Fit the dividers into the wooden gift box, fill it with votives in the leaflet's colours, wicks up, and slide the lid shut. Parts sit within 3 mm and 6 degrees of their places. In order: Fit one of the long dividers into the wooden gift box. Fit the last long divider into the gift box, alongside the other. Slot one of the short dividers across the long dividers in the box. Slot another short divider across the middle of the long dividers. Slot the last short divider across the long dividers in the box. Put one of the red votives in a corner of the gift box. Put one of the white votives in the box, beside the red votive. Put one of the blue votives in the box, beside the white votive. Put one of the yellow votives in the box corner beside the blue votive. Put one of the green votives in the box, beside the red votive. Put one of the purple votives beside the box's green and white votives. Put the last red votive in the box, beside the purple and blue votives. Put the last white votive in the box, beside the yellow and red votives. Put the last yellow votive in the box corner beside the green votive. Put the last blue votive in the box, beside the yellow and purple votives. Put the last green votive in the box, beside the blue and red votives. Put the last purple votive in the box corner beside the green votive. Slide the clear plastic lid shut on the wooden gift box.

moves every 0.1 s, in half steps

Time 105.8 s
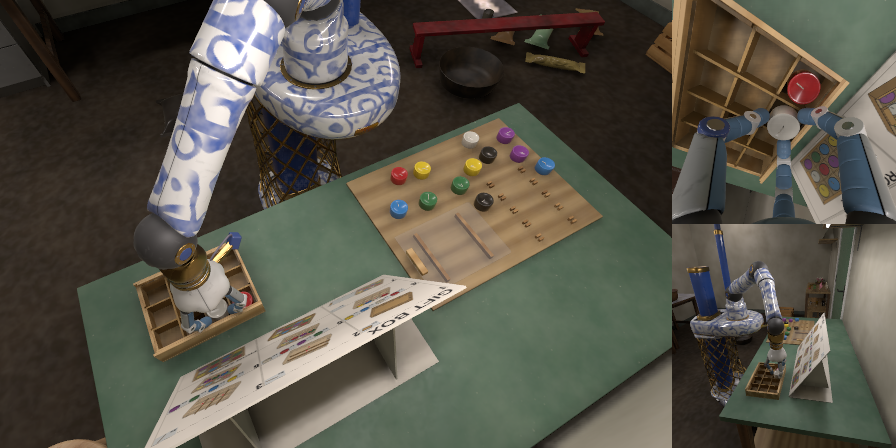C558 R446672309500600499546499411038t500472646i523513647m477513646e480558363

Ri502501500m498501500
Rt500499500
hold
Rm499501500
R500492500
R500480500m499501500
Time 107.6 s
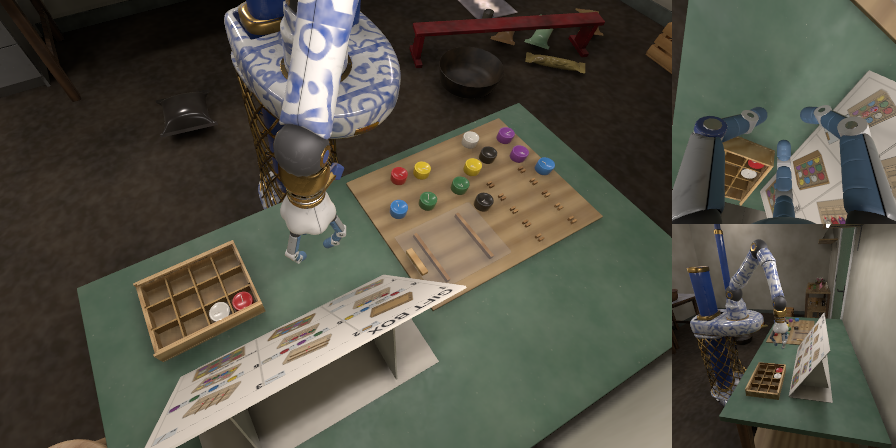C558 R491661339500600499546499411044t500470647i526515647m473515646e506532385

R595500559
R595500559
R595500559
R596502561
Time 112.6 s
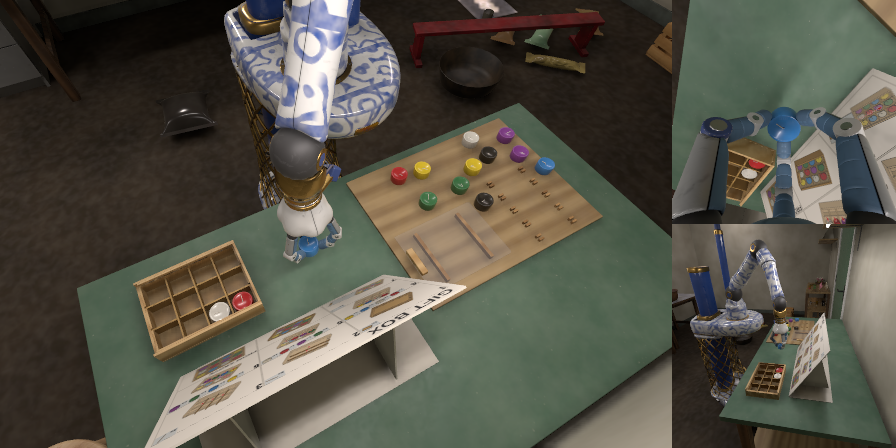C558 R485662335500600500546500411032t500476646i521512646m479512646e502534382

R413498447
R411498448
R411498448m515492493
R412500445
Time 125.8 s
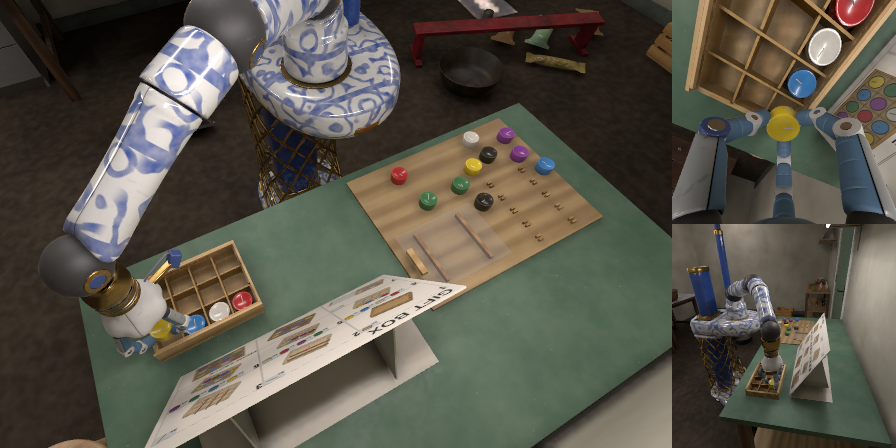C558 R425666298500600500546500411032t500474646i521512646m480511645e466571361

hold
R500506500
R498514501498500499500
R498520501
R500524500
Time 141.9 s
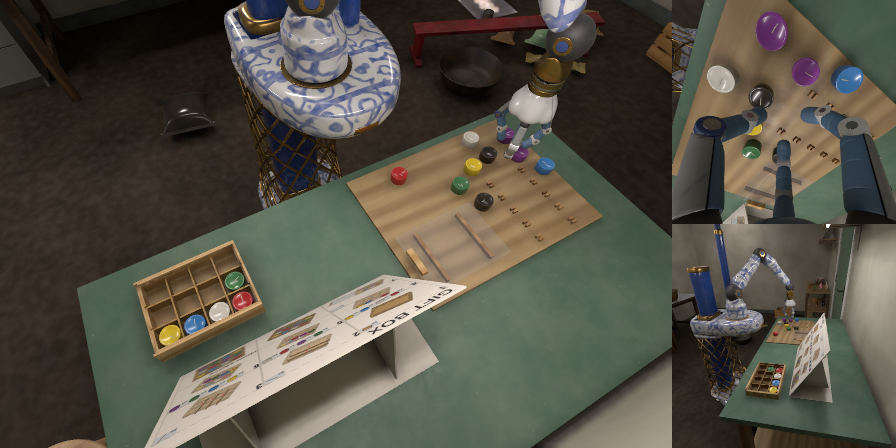C558 R601662400500600499553500415045t500470646i526515647m473515647e553540433

R572506534502488499500
R557508526501490498500
R538506517499492498500
R522506511499494498500e509514510
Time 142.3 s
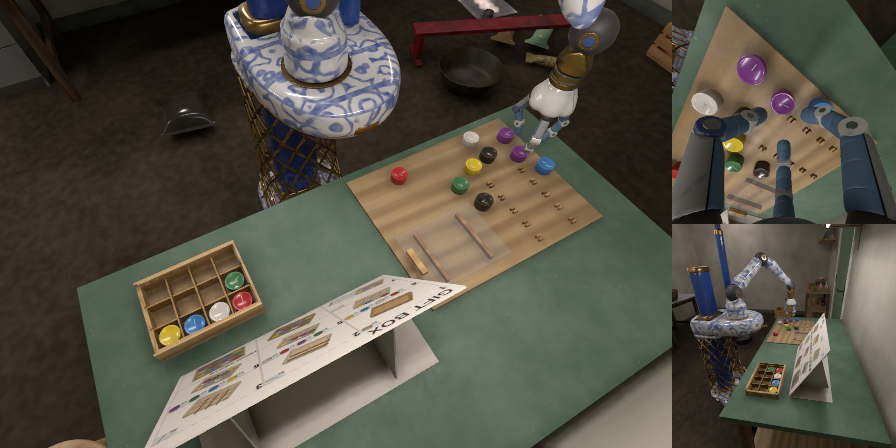C558 R612664406500600500559500419045t500470646i526515647m473515647e559547436

R510504506499496498500
hold
R499500498
hold
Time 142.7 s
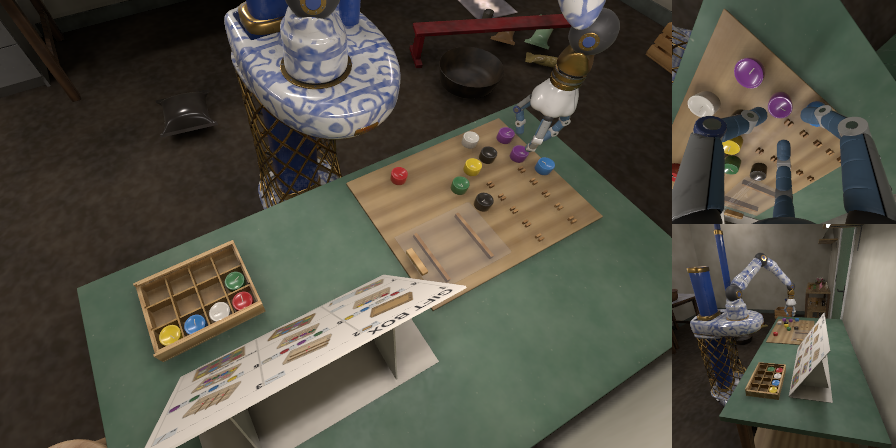C558 R613664406500600499560499420045t500470646i526515647m473515647e559548437

hold
R497518503t500498500i502501500m499501500
R493538506
R495550504
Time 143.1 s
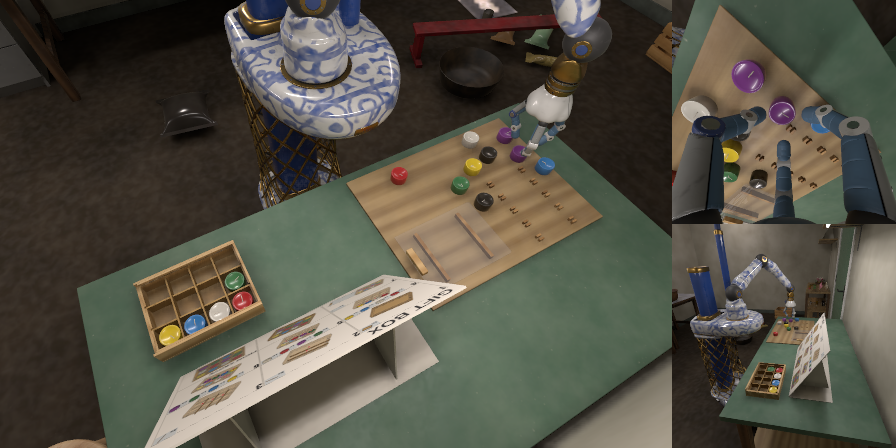C558 R612670407500600499560499420047t500468646i527516647m473516647e560550436

R497548503
R498536501
R500520500
R500508500
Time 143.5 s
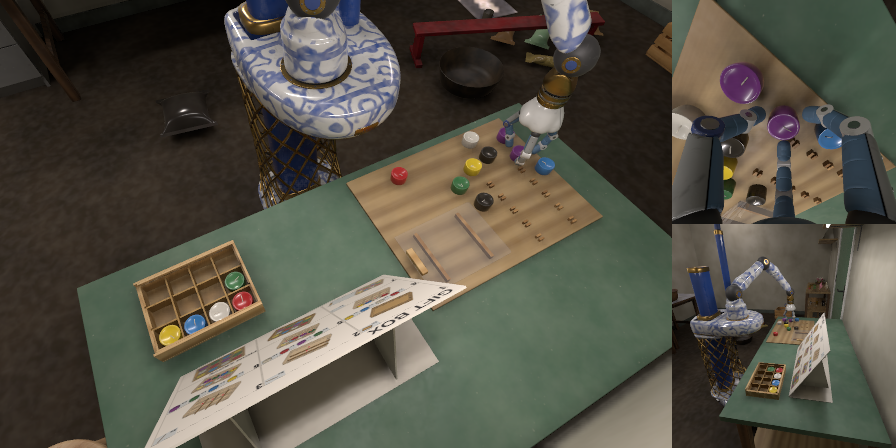C558 R612677407500600499560499420048t500468646i528516647m472516647e563554435

R500502500
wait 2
Rt500504500i496497500m505497500
hold
Rt500504500i496497500
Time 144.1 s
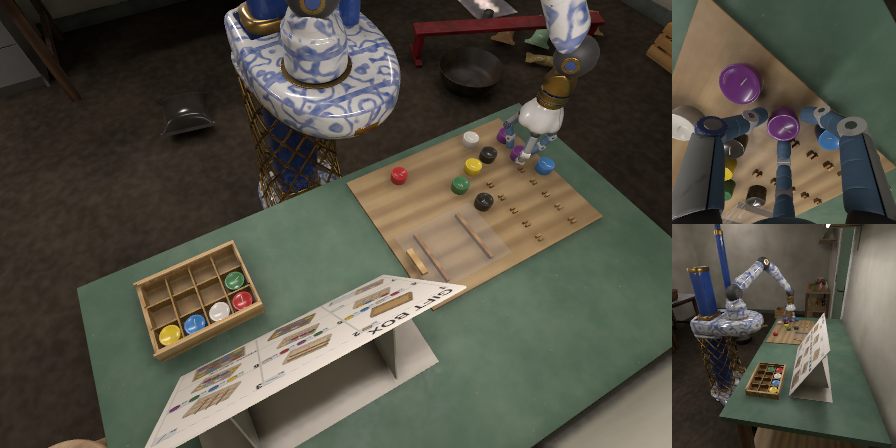C558 R612677407500600499560499420041t500471646i525514647m476514647e563554435

Rt500504500i496498500m503498500
Rt500502500i496498499m504498499
Rt500510497i486492494m514492494
Rt500515494i481489490m520488490
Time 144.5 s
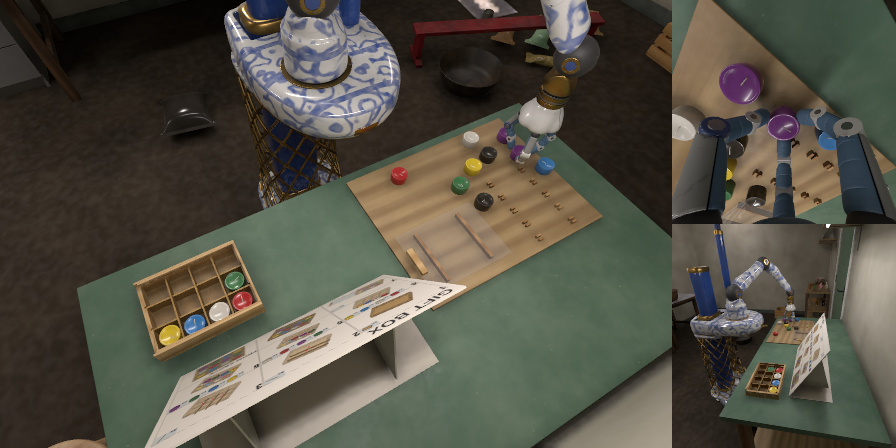C558 R612677407500600499560499420033t500474646i521512646m479512646e563554435

Rt500514494i483491492m517490491
R500492500t500512495i485492494m515491493
R500480500i486492494m515492493
R491468496
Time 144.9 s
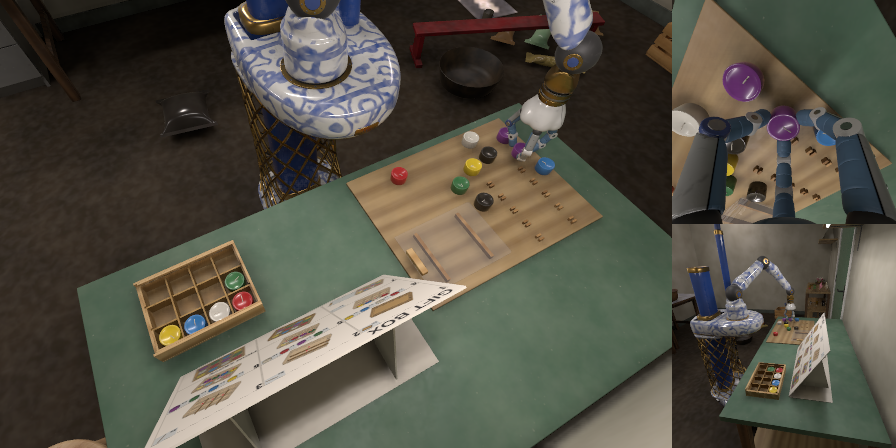C558 R612674407501600500560499420033t500474646i521512646m480512646e563553435

R476460490
R454460477
R428468464501502502500
R411476456502504501500
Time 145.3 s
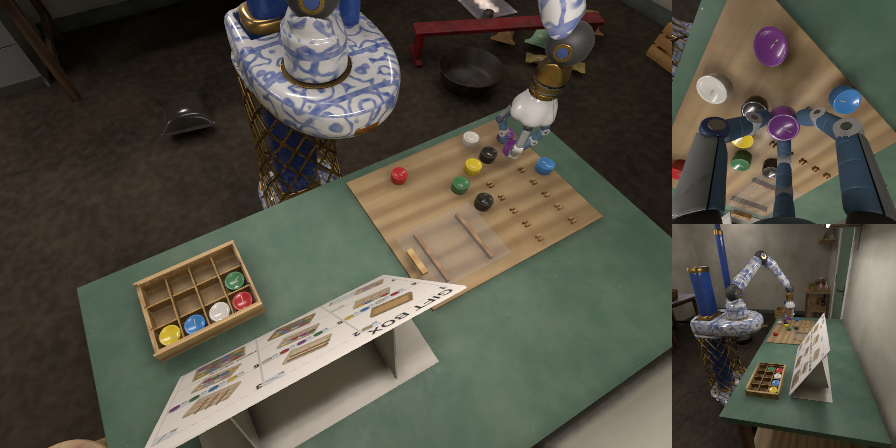C558 R601666401501600500559499420033t500475646i521512646m480512646e556544433

R404482454t500513495i484491492m516490492
R402488453501502502500i483490492e463464471
R404492454501502502500
R404492454501504502500i484490492
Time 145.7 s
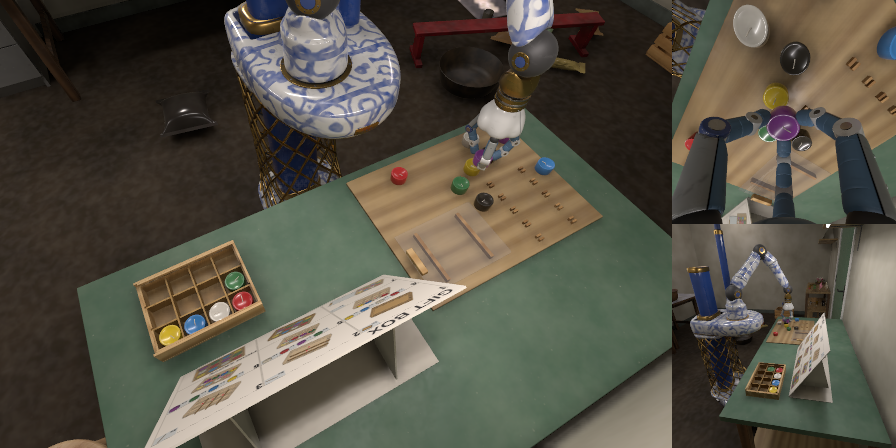C558 R580664391501600500558500419032t500474646i521512646m480511646e547535426

R402492453
R402494453501502502500
R402496453501502502500
R402496454501504502500
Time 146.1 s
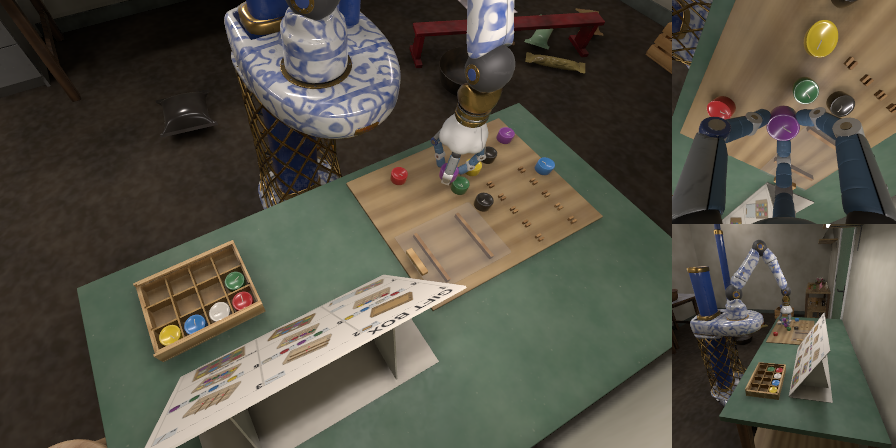C558 R559663380501600500556500417032t500474646i521512646m480511646e538530416

R404496454
R404498454i485491493
R402498453499502502500
R402498453499504502500
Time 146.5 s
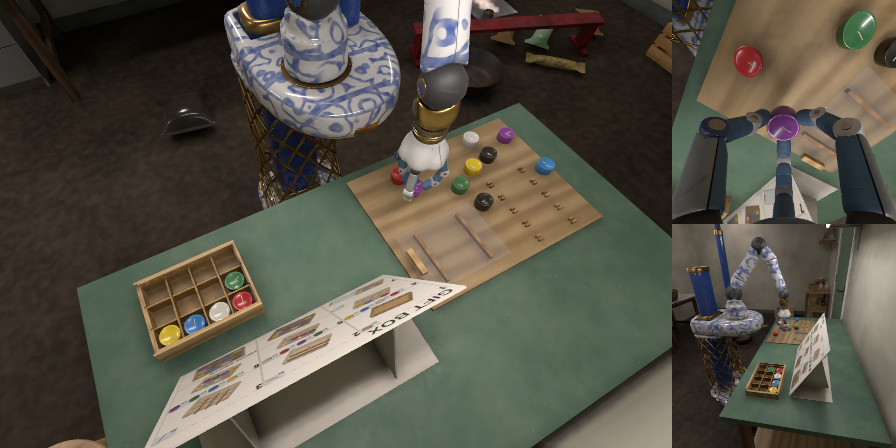C558 R539662370500600500555500416032t500474646i521512646m480511646e528527407

R402498453
R404498454500502500500e457500464
R404498454500502500500
R404498454501504502500
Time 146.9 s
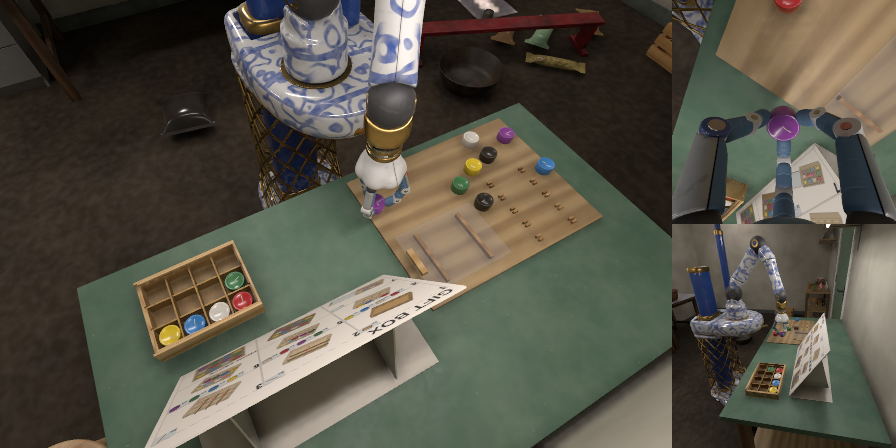C558 R518662359501600500553500415032t500474646i521512646m480511646e518527399

R402498453
R402500453
R402500453498502501500
R402500454498504501500
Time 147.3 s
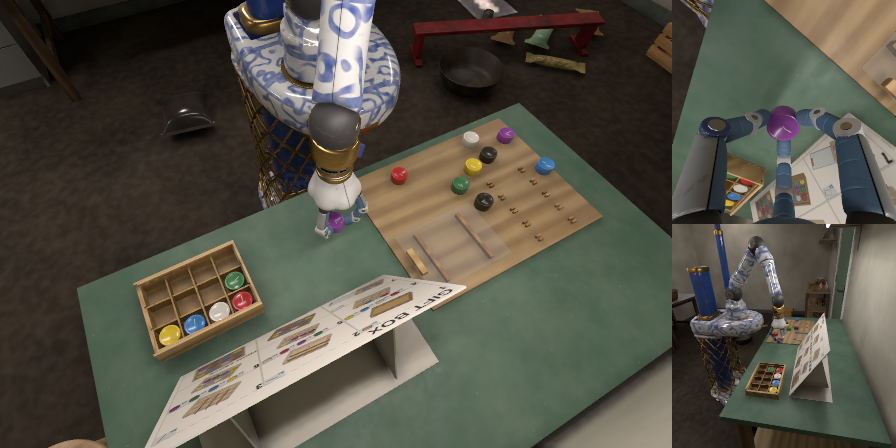C558 R497662348501600500552499414032t500474646i521512646m480511646e507529391

R402500454501504502500i486490493m515490492
R404500454
R404500454500502500500
R402500454498504501500e460524468
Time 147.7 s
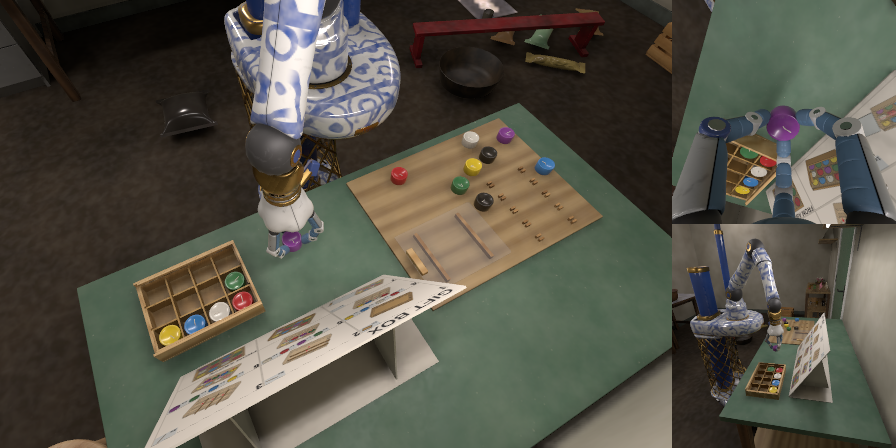C558 R477662338501600500550500413032t500474646i521511646m480511646e496532383

R402502453e462528467
R404502454499502502500e455530467
R402504454e450534468
R409506455498502501500
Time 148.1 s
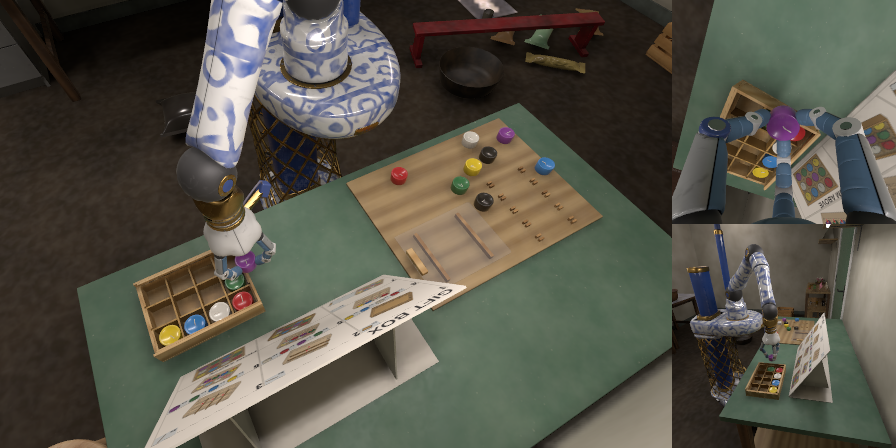C558 R456663328500600500549500413032t500474646i521511646m480511646e487539376

R416506459498504501500
R428508464
R444510472501502502500
R462510482
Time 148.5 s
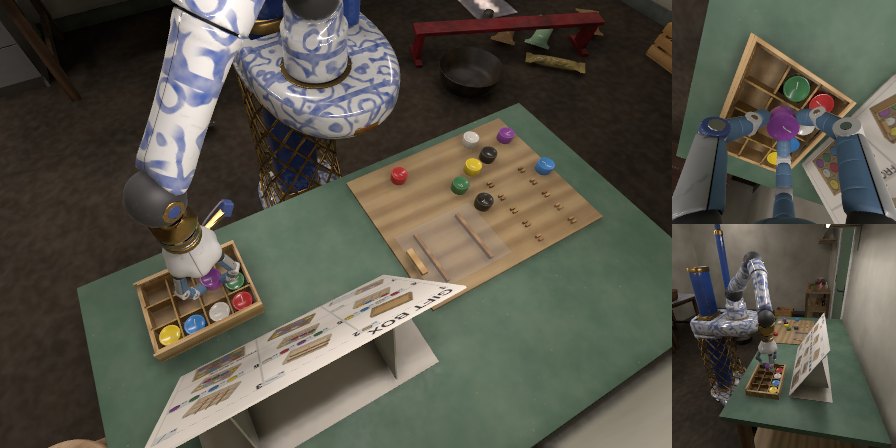C558 R442665320500600501547501412032t500474646i521511646m480511646e478547370

R479510491498502501500
R493506496
R498502499
hold
hold
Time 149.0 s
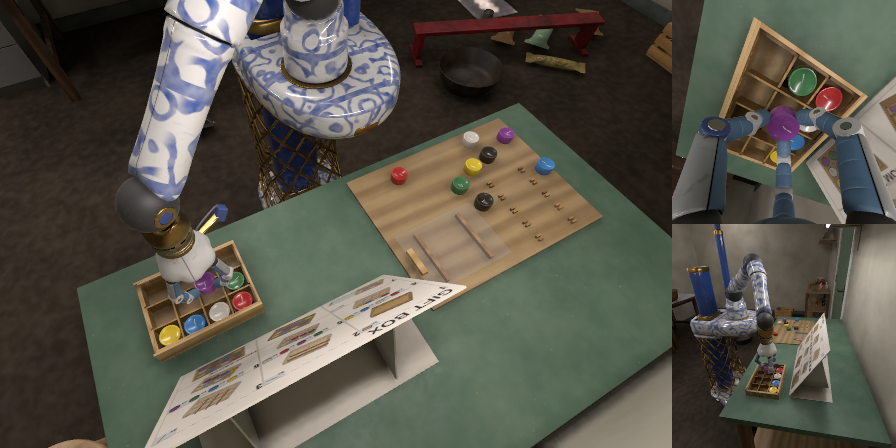C558 R440666319500600500546500411032t500474646i521511646m480511646e476549369

Rt500514494m515489492
R502504499
R502512499
R502522499
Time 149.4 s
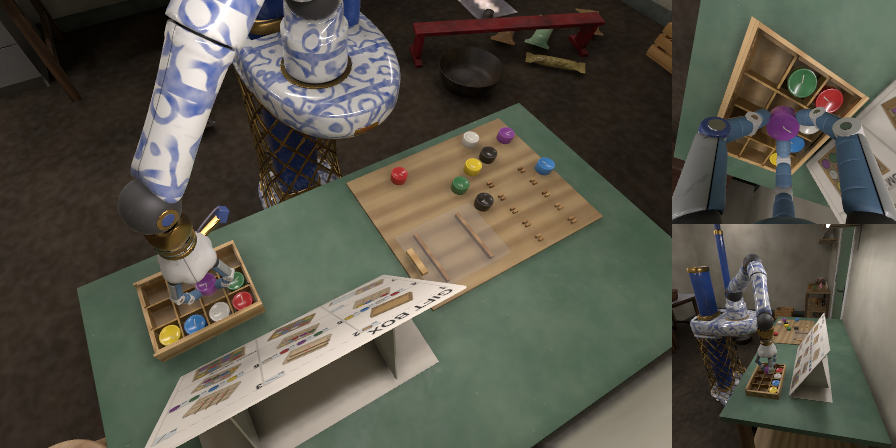C558 R440668319500600500546500411032t500474646i521511646m479511646e476550369

R500528500
R500528500
R500520500
R500512500
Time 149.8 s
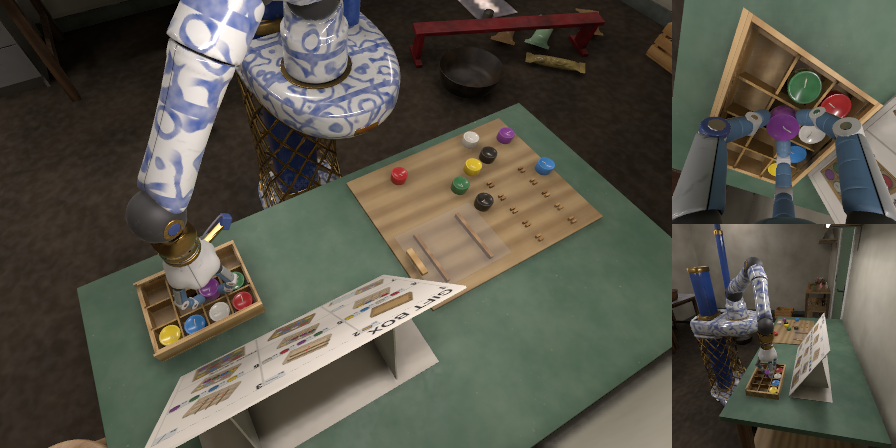C558 R440673319500600500546500411032t500474646i521511646m479511646e475553367

hold
hold
hold
Rt500507497i492495497m508494497
Rt500501500i499500500m501500500
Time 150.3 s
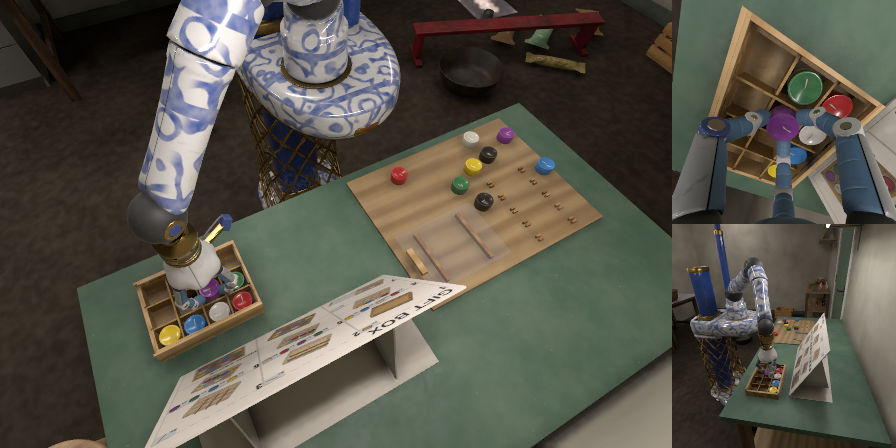C558 R440673319500600500546500411033t500474646i521511646m479511646e475554367

Rt500499500i501500500m499501500
Rt500499500i502501500m499501500
Rt500498500m498501500
Rt500498500i502501500
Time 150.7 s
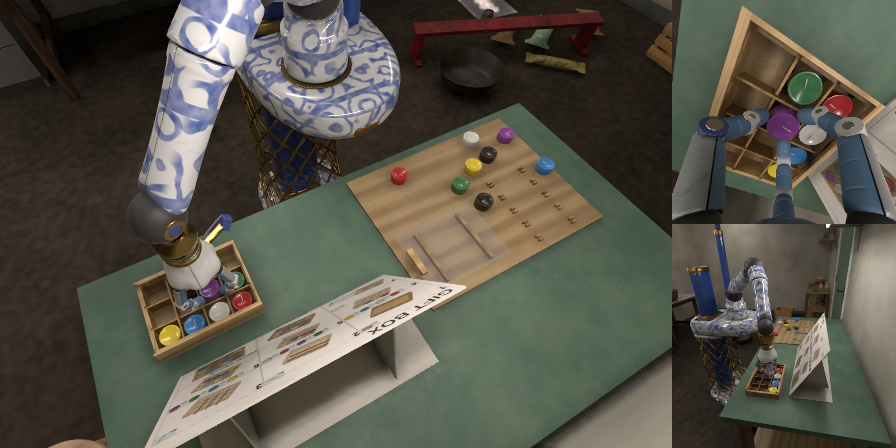C558 R440673319500600500546500411038t500472646i523513646m477513646e475554367

hold
Ri502501500m497501500
Ri502502500m497502500
hold
R500492500t500499500
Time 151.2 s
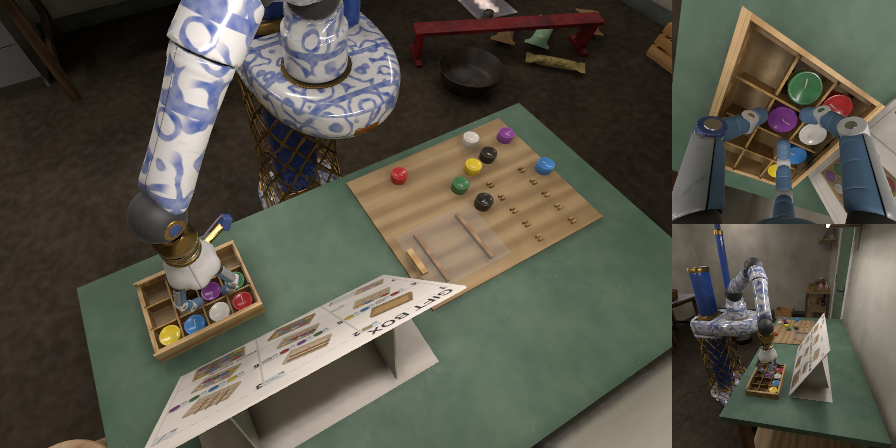C558 R440673319500600500546500411043t500470646i526515646m474514647e475554367

R500480500
R512470505
R532464510
R559466517
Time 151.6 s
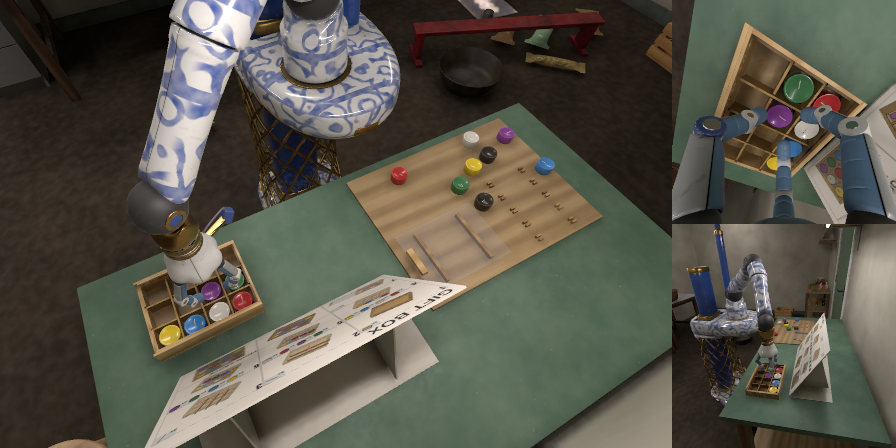C558 R443668320500600499546499411044t500469646i526515646m474515647e477549369

R584474525
R600482530e561460525
R605488535e563464526
R606492537e560468529
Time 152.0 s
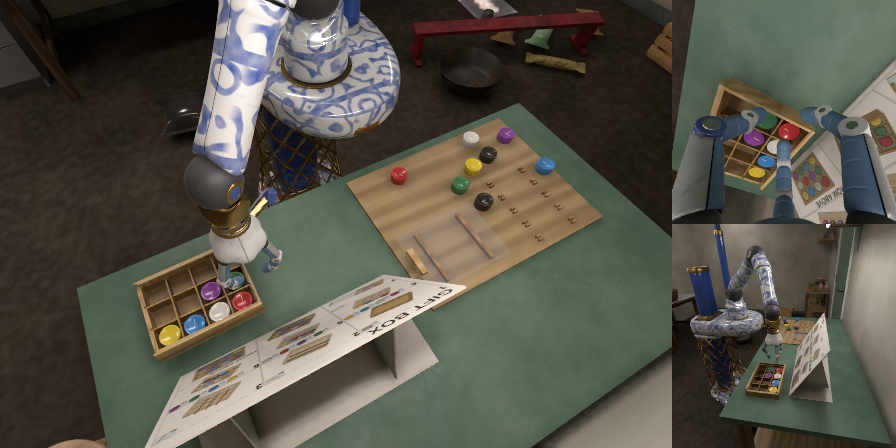C558 R463663327500600499546499411044t500469646i526515646m474515647e490540375

R604494538501502498500e556472530
R602494540
R602494544
R601496549
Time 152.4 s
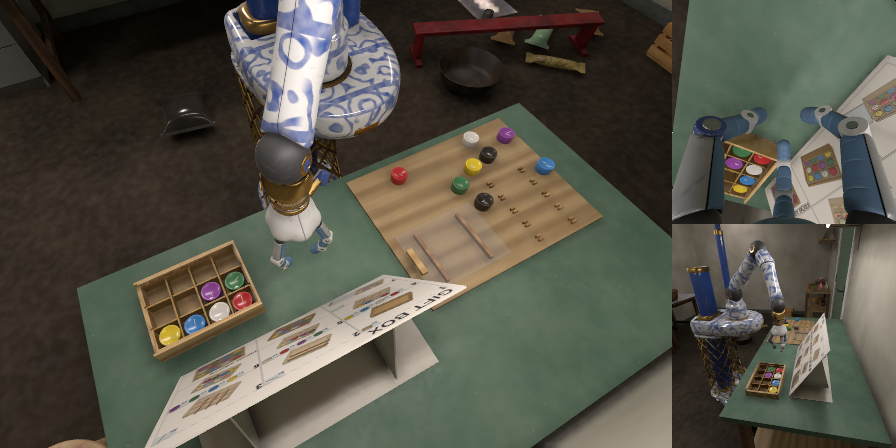C558 R485662336500600499545499411044t500469646i526515646m474515647e501534382

R599498551
R598498554
R595498559
R592498562
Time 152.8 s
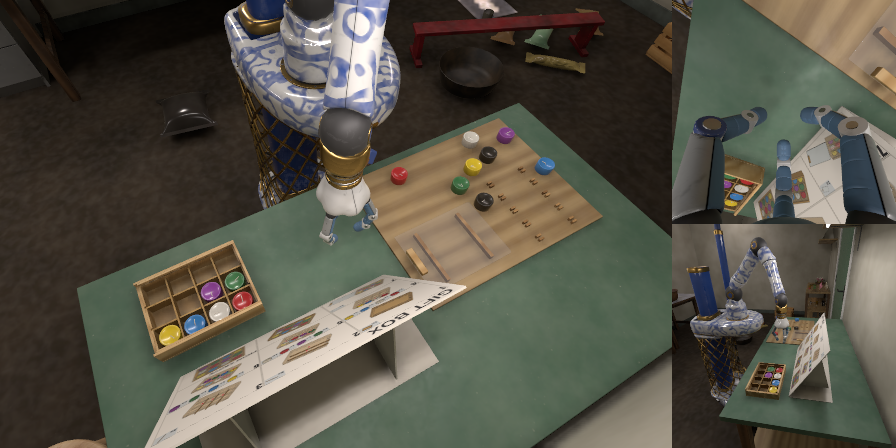C558 R506662348500600500545500411044t500469646i526515646m474515647e511529391

R591500566
R588500571
R584500572
R581500575e541490551
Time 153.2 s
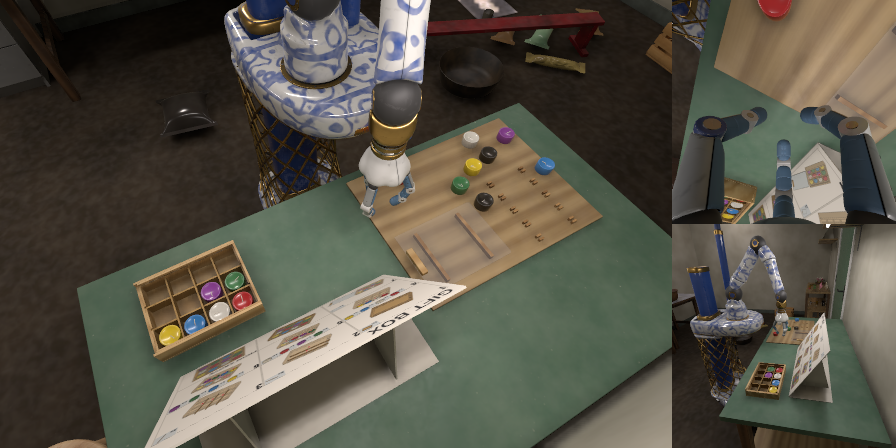C558 R525662364500600500545500411044t500469646i526515646m474515647e520526401

R578500578
R579500582
R576500581
R570500580
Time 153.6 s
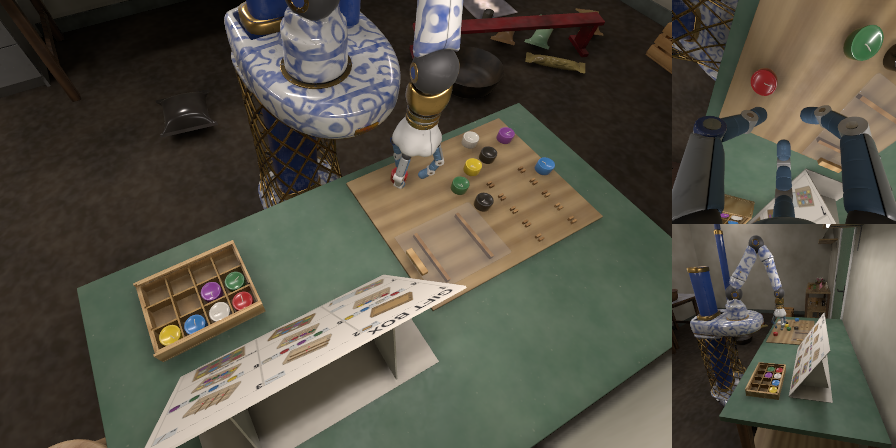C558 R541662381500600500545500411044t500469646i526515646m474515647e528525413

R565502576
R553502564
R543502550
R529502536
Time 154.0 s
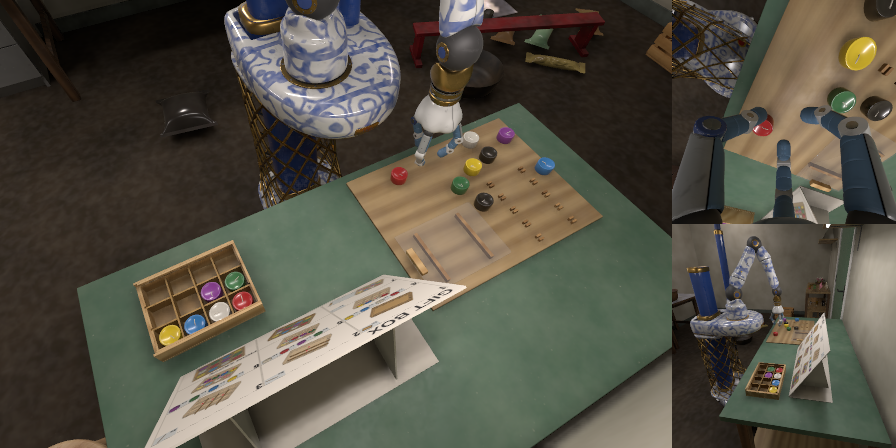C558 R552662395500600500545500411044t500469646i526515646m474515647e533525423

R519502522
R509500510
hold
R500500500
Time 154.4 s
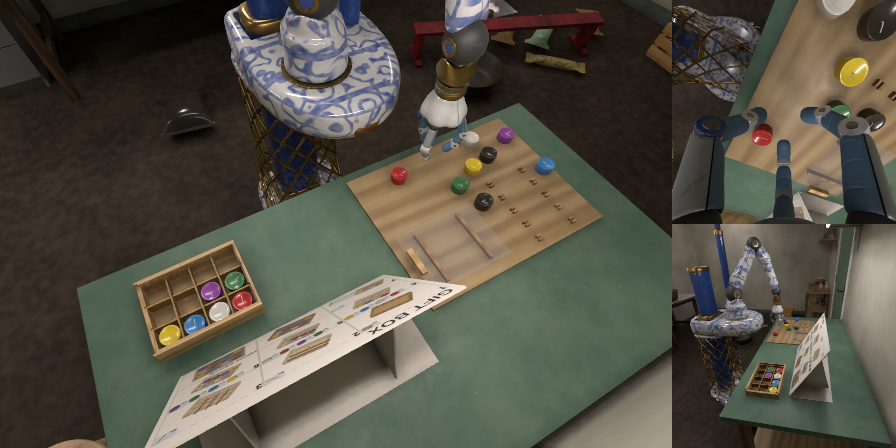C558 R555663399500600500545500411044t500469646i526515646m474515647e534525425

hold
hold
B500496500
B499486500
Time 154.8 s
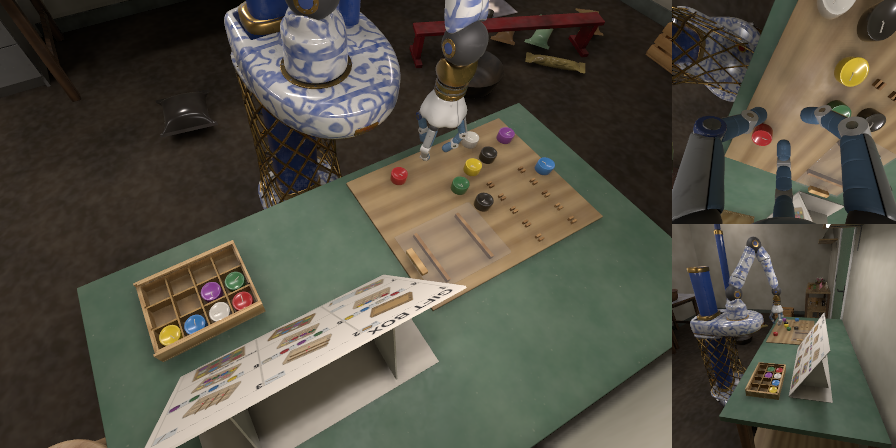C558 R554663398500600500545500411044t500469646i526515646m474515647e533525424

B498473501
B497464501
B497462501
B497467501
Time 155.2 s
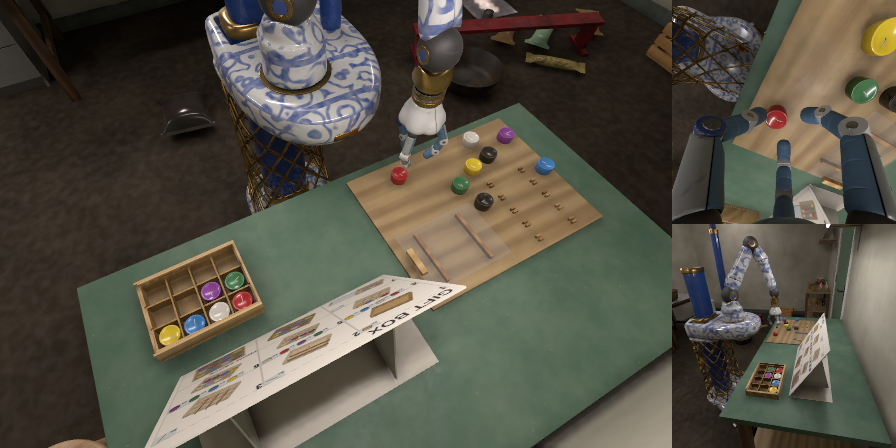C558 R542663393500600500546500411044t500469646i526515646m474515647e521525419

B498478501
hold
hold
hold
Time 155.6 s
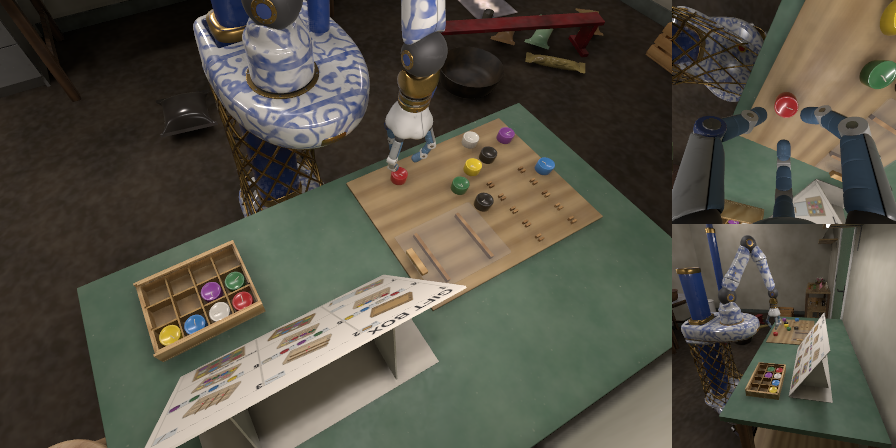C558 R537663391500600500546500411044t500469646i526515646m474515647e516525417

hold
hold
hold
hold
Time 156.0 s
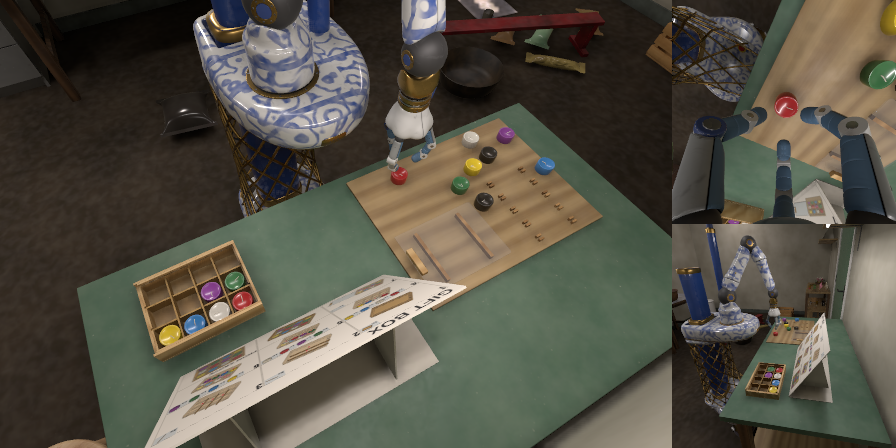C558 R537663391500600500546500411044t500469646i526515646m474515647e516525417

hold
R503522497t500497500i503502500m497502500
R505546495
R503556495
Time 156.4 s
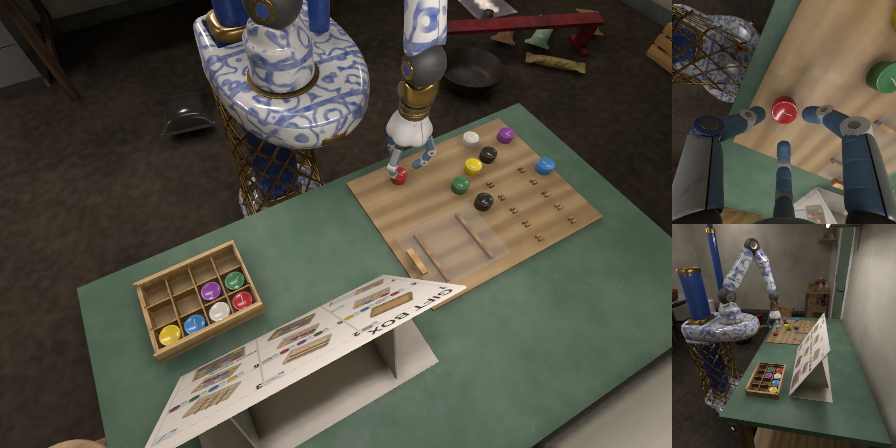C558 R537669391500600500546501411049t500467646i528516646m471516647e519529414

R499552498
R500538500
R500524500
R500510500
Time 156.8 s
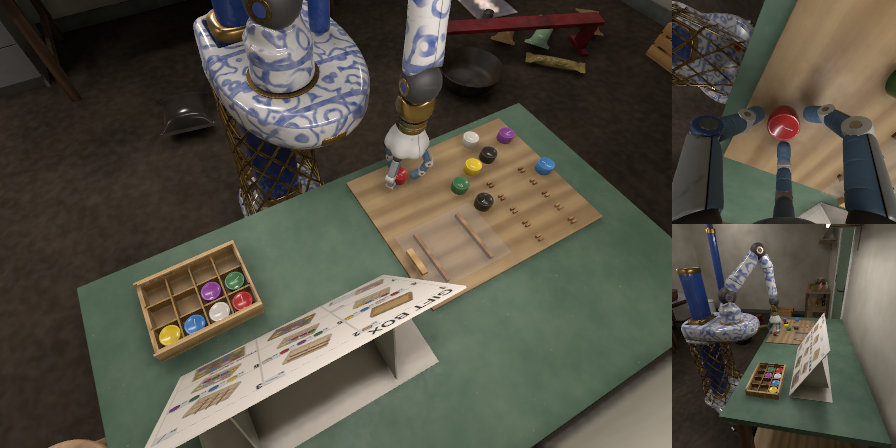C558 R537677391500600500546501411051t500467646i529517646m471517647e524535407

hold
hold
Rt500502500i498499500m503499500
Rt500504500i496498500m504498500
Rt500504500m504498500
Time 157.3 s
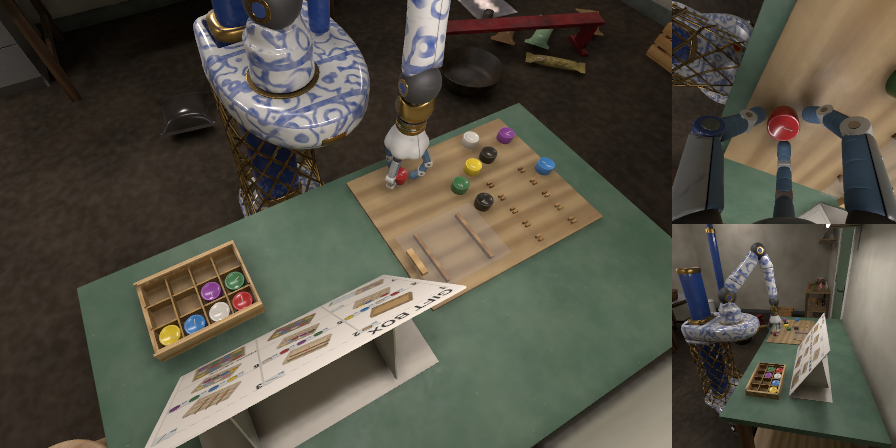C558 R537676391500600500546500411046t500469646i527516646m473516647e524535406

Rt500504500i496498500m504497500
Rt500504500i496498500m504497500
Rt500504500i496498500m504498500
Ri496497499m504498499
